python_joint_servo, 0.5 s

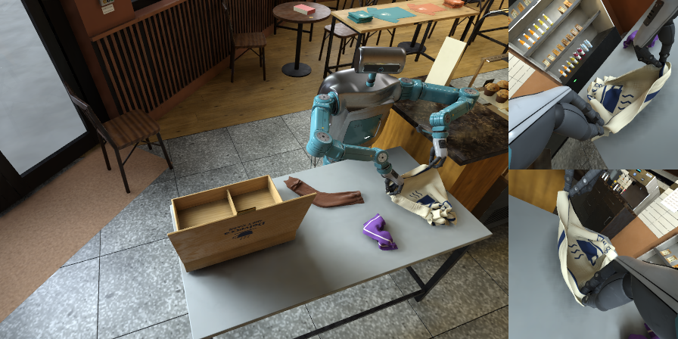R joints 105 36 -106 112 57 -47 49, 524 -60 50, 1 0 -100, 75 66 1, 0, tips 15 36 126, 27 48 125, 5 54 127. L joints 103 55 -88 130 57 -73 65, 500 171 126, 1 -1 -100, -97 24 -1, 0, tips 15 -38 125, 23 -48 125, 5 -50 126. Torso joints 196. Base. Camera 1227 -977 1162, -67 22 -70, 33 95 -2
right.servo_j([1.840, 0.633, -1.848, 1.960, 1.001, -0.826, 0.858])
right.gripper.move(0.000)
right.move_thumb(0.015, 0.036, 0.126)
right.move_index(0.027, 0.048, 0.125)
right.move_middle(0.005, 0.054, 0.127)
left.servo_j([1.798, 0.966, -1.540, 2.266, 0.996, -1.281, 1.139])
left.gripper.move(0.000)
left.move_thumb(0.015, -0.038, 0.125)
left.move_index(0.023, -0.048, 0.125)
left.move_middle(0.005, -0.050, 0.126)
torso.move(0.196)
base.move(0.000, 0.000, 0.000)

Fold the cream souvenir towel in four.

right.servo_j([1.947, 0.742, -1.752, 2.122, 0.934, -0.929, 1.039])
right.move_thumb(0.017, 0.063, 0.116)
right.move_index(0.019, 0.035, 0.119)
right.move_middle(0.005, 0.044, 0.122)
left.servo_j([1.851, 1.017, -1.497, 2.280, 0.984, -1.178, 1.051])
left.move_thumb(0.017, -0.061, 0.117)
left.move_index(0.019, -0.034, 0.119)
left.move_middle(0.005, -0.043, 0.122)
torso.move(0.198)
